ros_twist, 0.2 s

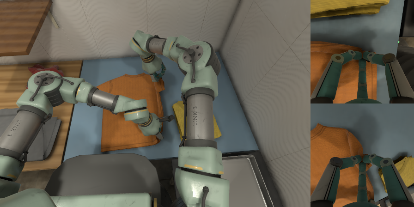R 636 -178 95, 11 -28 -95, -70 -70 13, 2, tips 0 -9 144, 7 5 143, -7 5 143. L 358 -164 40, 2 -31 -95, -84 -52 15, 2, tips 0 10 143, 8 -4 142, -8 -4 142. Base. Camera 93 -147 729, 52 -1 -86, -3 -100 0

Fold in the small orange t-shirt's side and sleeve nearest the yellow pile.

right_twist: {linear: {x: -0.008, y: 0.087, z: 0.021}, angular: {x: -0.26, y: -0.12, z: 0.01}}
right_gripper: {position: 0.024}
right_thumb: {thumb_x: 0.000, thumb_y: 0.000, thumb_z: 0.000}
right_index: {index_x: 0.000, index_y: 0.000, index_z: 0.000}
right_middle: {middle_x: 0.000, middle_y: 0.000, middle_z: 0.000}
left_twist: {linear: {x: 0.001, y: 0.024, z: 0.015}, angular: {x: -0.29, y: -0.02, z: 0.00}}
left_gripper: {position: 0.020}
left_thumb: {thumb_x: 0.000, thumb_y: 0.000, thumb_z: 0.000}
left_index: {index_x: 0.000, index_y: 0.000, index_z: 0.000}
left_middle: {middle_x: 0.000, middle_y: 0.000, middle_z: 0.000}
cmd_vel: {linear: {x: 0.000, y: 0.000}, angular: {z: 0.00}}
